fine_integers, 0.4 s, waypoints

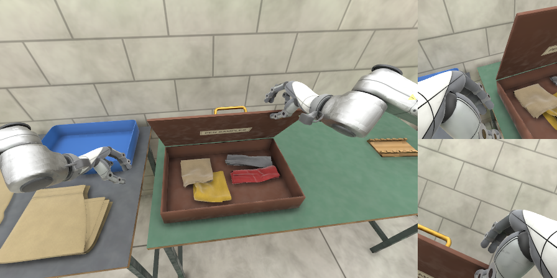R 601 -267 1182, 52 32 -80, 84 -1 54, 37, tips 14 24 134, 26 77 136, 7 77 135, -11 44 71. L 510 214 1034, 0 -44 -90, -100 0 0, 35, tips 14 -25 134, 25 -76 135, 7 -76 135, -11 -44 72. Base. Camera 134 -10 1511, 72 -9 -69, -12 -99 0
60108,-26724,118223,19027,20815,9119,3695,1411,2360,13442,2555,7675,13577,719,7675,13516,-1069,4352,7136,51031,21418,103425,19684,-19674,4542,3480,1442,-2531,13409,2532,-7630,13538,675,-7632,13535,-1083,-4362,7157,0,0,0

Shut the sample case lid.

55143,-26129,115223,19007,20831,9160,3565,1415,2582,13436,2552,7676,13530,723,7706,13512,-1086,4366,7120,51022,21404,103381,19739,-19748,4463,3550,1423,-2447,13396,2600,-7615,13583,676,-7627,13538,-1083,-4383,7095,-1,14,2
